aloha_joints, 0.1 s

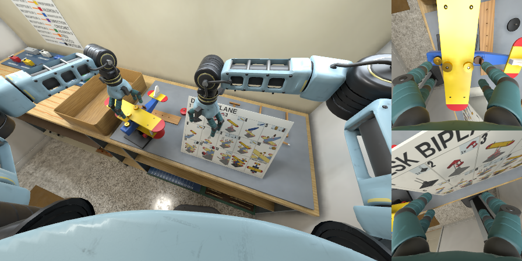R joints 97 17 -101 95 -84 80 23, 439 -4 254, 0 0 -100, -59 -81 0, 88, tips 18 -52 131, 19 52 131, -19 52 131, -19 -52 131. L joints 87 58 -93 87 -92 84 3, 522 336 231, 0 1 -100, 90 -44 0, 87, tips 19 52 131, 19 -52 131, -19 -52 131, -19 52 131. Torso joints 856. Base. Head 5 57. Camera 124 7 692, 54 4 -84, 8 -100 0
[1.515, 1.015, -1.618, 1.511, -1.603, 1.473, 0.049, 0.78, 0.019, 0.052, 0.131, 0.019, -0.052, 0.131, -0.019, -0.052, 0.131, -0.019, 0.052, 0.131, 1.700, 0.301, -1.768, 1.661, -1.464, 1.399, 0.402, 0.79, 0.018, -0.052, 0.131, 0.019, 0.052, 0.131, -0.019, 0.052, 0.131, -0.019, -0.052, 0.131, 0.856, 0.000, 0.000, 0.000, 0.080, 0.998]

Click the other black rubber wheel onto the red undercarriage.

[1.523, 1.014, -1.613, 1.510, -1.597, 1.488, 0.046, 0.78, 0.019, 0.052, 0.131, 0.019, -0.052, 0.131, -0.019, -0.053, 0.131, -0.019, 0.052, 0.131, 1.700, 0.301, -1.768, 1.661, -1.464, 1.400, 0.402, 0.79, 0.018, -0.052, 0.131, 0.019, 0.052, 0.131, -0.019, 0.052, 0.131, -0.019, -0.052, 0.131, 0.856, 0.000, 0.000, 0.000, 0.079, 0.998]
